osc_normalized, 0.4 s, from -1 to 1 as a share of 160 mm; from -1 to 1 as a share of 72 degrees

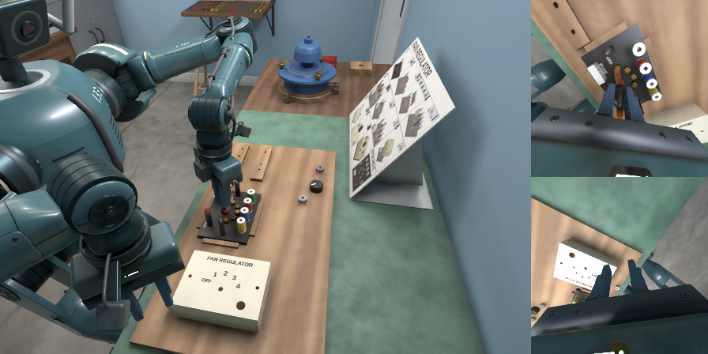R 353 -248 142, 0 0 -100, -77 -64 0, 30. L 356 41 66, 0 -2 -100, 76 -65 1, 17. Base. Camera 560 -424 548, -17 74 -65, 98 20 -3

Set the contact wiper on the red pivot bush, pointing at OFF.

[0.000, 0.000, 0.000, 0.000, 0.000, 0.000, 0.45, 0.001, -0.004, -0.072, 0.000, 0.000, 0.000, 0.76, 0.000, 0.000, 0.000]
